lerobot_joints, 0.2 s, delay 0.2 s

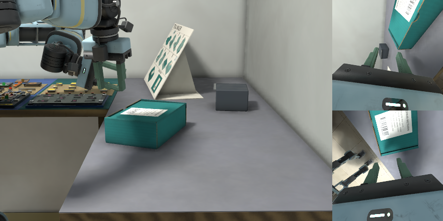R joints 142 30 -101 93 109 -79 -5, 549 -106 165, 6 16 -99, 92 -40 -1, 50. L joints 120 36 -102 132 10 -91 3, 553 112 138, 95 -4 -32, -31 13 -94, 50. Torso joints 336. Base. Camera 652 -1199 383, 3 97 -26, 100 -4 0
{"right_j1.pos": 142.1, "right_j2.pos": 30.3, "right_j3.pos": -100.9, "right_j4.pos": 93.1, "right_j5.pos": 108.6, "right_j6.pos": -78.9, "right_j7.pos": -5.4, "right_grip.pos": 45, "left_j1.pos": 120.5, "left_j2.pos": 36.1, "left_j3.pos": -101.8, "left_j4.pos": 132.0, "left_j5.pos": 9.5, "left_j6.pos": -91.3, "left_j7.pos": 2.7, "left_grip.pos": 45, "t1.pos": 336.4, "forward.pos": 0.0, "left.pos": 0.0, "turn_left.pos": 0.0}

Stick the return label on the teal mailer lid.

{"done": true}
